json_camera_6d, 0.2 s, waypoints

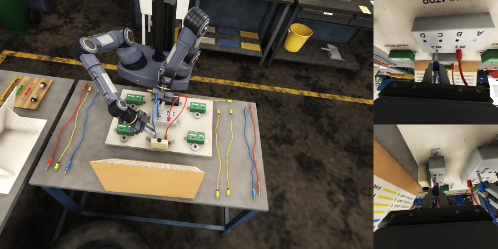R -176 35 1188, 63 50 59, 10 -82 57, 14. L -155 -69 1261, -25 95 17, 96 26 -6, 14. Base. Camera 1108, 10 -56 -82
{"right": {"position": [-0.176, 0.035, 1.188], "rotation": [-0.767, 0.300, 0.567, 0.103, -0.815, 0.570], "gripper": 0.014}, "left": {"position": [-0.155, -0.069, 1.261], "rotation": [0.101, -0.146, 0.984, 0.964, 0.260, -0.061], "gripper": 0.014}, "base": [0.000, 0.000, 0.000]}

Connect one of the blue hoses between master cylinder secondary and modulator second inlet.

{"right": {"position": [-0.177, 0.043, 1.199], "rotation": [-0.772, 0.300, 0.560, 0.103, -0.810, 0.577], "gripper": 0.000}, "left": {"position": [-0.156, -0.061, 1.272], "rotation": [0.104, -0.157, 0.982, 0.963, 0.262, -0.060], "gripper": 0.000}, "base": [0.000, 0.000, 0.000]}
